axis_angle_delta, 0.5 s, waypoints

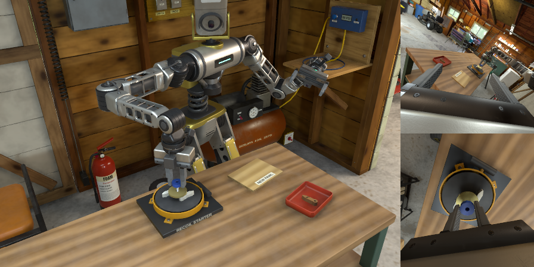R 354 -515 99, 0 0 -100, 91 42 0, 31. L 431 108 236, 28 -96 -7, -90 -29 32, 110. Base. Camera 1015 -1079 745, -61 62 -49, 73 69 -4

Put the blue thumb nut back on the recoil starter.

right position: 0.0 0.0 -1.0; rotation: -0.44 -0.29 -0.85 0.2; gripper: 2.5
left position: 0.0 0.0 0.0
